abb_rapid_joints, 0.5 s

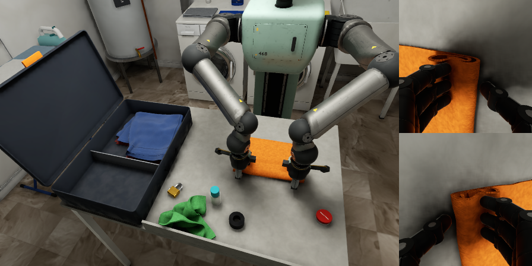R joints 99 6 -123 72 -70 33 -26, 527 -60 26, -29 -1 -96, -96 -1 29, 36, tips 0 -27 145, 23 27 147, 0 26 147, -23 27 147. L joints 100 18 -122 80 -72 29 -31, 518 145 26, -30 0 -95, 95 0 -30, 36, tips 0 28 144, 23 -26 146, 0 -26 147, -23 -26 147. Torso joints 686. Base. Camera 1142 62 853, -65 -30 -70, -32 94 -10
T_ROB_R: MoveAbsJ [99.1,5.8,-122.6,72.4,-69.7,33.2,-25.5], vmax, fine, tool0;
T_ROB_R: g_MoveTo 36.2;
T_ROB_R: Set_thumb [0.0,-27.4,144.6];
T_ROB_R: Set_index [23.0,26.9,146.5];
T_ROB_R: Set_middle [0.0,26.4,146.6];
T_ROB_R: Set_ring [-23.0,26.5,146.7];
T_ROB_L: MoveAbsJ [99.8,18.1,-122.0,80.4,-72.0,29.1,-30.5], vmax, fine, tool0;
T_ROB_L: g_MoveTo 35.8;
T_ROB_L: Set_thumb [0.0,27.7,144.5];
T_ROB_L: Set_index [23.0,-26.4,146.5];
T_ROB_L: Set_middle [0.0,-25.8,146.5];
T_ROB_L: Set_ring [-23.0,-25.8,146.7];
Set_torso [686.0];
Set_base [0.0,0.0,0.0];

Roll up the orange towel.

T_ROB_R: MoveAbsJ [98.9,6.4,-122.1,73.9,-70.0,33.1,-24.8], vmax, fine, tool0;
T_ROB_R: g_MoveTo 19.7;
T_ROB_R: Set_thumb [0.0,-19.2,144.7];
T_ROB_R: Set_index [23.0,19.2,146.4];
T_ROB_R: Set_middle [0.0,17.0,146.4];
T_ROB_R: Set_ring [-23.0,17.0,146.4];
T_ROB_L: MoveAbsJ [99.9,18.6,-121.7,81.6,-72.4,29.3,-30.0], vmax, fine, tool0;
T_ROB_L: g_MoveTo 21.1;
T_ROB_L: Set_thumb [0.0,20.7,144.4];
T_ROB_L: Set_index [23.0,-17.7,146.4];
T_ROB_L: Set_middle [0.0,-17.0,146.6];
T_ROB_L: Set_ring [-23.0,-17.0,146.7];
Set_base [-0.1,0.0,0.0];
